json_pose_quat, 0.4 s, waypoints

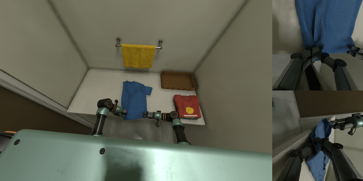R 364 -44 38, 12 89 -44, 6 44 90, 0, tips 0 -6 146, 12 1 146, -12 6 148. L 360 124 43, 6 -43 -90, 11 -89 44, 0, tips 0 6 145, 12 -4 146, -12 -5 147. Base. Head 5 57. Camera 121 6 790, 54 5 -84, 9 -100 0
{"right": {"position": [0.364, -0.044, 0.038], "rotation": [0.036, 0.059, 0.847, 0.527], "gripper": 0.000, "thumb": [0.000, -0.006, 0.146], "index": [0.012, 0.001, 0.146], "middle": [-0.012, 0.006, 0.148]}, "left": {"position": [0.360, 0.124, 0.043], "rotation": [0.224, 0.973, 0.059, 0.017], "gripper": 0.000, "thumb": [0.000, 0.006, 0.145], "index": [0.012, -0.004, 0.146], "middle": [-0.012, -0.005, 0.147]}, "base": [0.000, 0.000, 0.000], "head": [0.087, 0.995]}

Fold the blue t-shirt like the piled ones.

{"right": {"thumb": [0.000, 0.025, 0.126], "index": [0.012, -0.021, 0.133], "middle": [-0.012, -0.021, 0.133]}, "left": {"position": [0.357, 0.122, 0.045], "rotation": [0.231, 0.971, 0.059, 0.016], "gripper": 0.005, "thumb": [0.000, 0.019, 0.144], "index": [0.012, -0.019, 0.146], "middle": [-0.012, -0.019, 0.146]}}
